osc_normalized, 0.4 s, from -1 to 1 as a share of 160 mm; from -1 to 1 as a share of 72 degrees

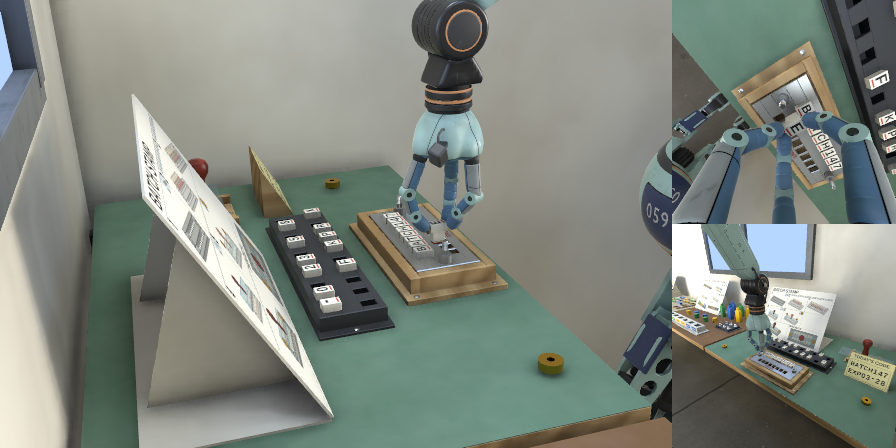R 448 11 905, 1 0 -100, 45 -90 1, 18, tips 0 -9 146, 28 17 148, -8 5 146. Base. Camera 880 904 1307, -27 -88 -38, -95 32 -5

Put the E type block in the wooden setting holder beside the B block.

[-0.127, -0.011, -0.038, 0.000, 0.000, 0.000, 0.96, 0.000, 0.000, 0.000, 0.000, 0.000, 0.000, 0.000, 0.000, 0.000, 0.000, 0.000, 0.000]
